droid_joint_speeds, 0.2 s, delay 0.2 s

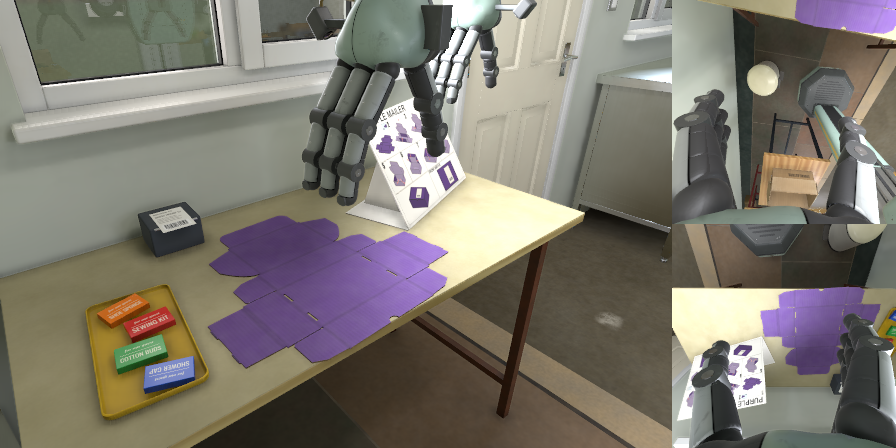R joints 131 -5 -109 85 -71 43 90, 477 93 405, 0 0 -100, 0 100 0, 126, tips 0 -75 145, 23 74 147, 0 74 147, -23 74 147. L joints 18 133 -11 128 -70 38 -146, 323 457 403, 0 0 -100, 0 -100 0, 126, tips 0 76 145, 23 -74 147, 0 -74 147, -23 -74 147. Torso joints 769. Base. Camera 55 761 544, 66 -59 -46, -67 -74 -2

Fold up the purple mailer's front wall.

[0.00, 0.02, 0.00, 0.02, 0.00, -0.01, 0.00, 0.00, 0.000, 0.000, 0.000, 0.000, 0.000, 0.000, 0.000, 0.000, 0.000, 0.000, 0.000, 0.000, 0.00, 0.00, 0.01, 0.01, 0.00, 0.00, 0.01, 0.00, 0.000, 0.000, 0.000, 0.000, 0.000, 0.000, 0.000, 0.000, 0.000, 0.000, 0.000, 0.000, 0.000, 0.145, 0.203, 0.17]
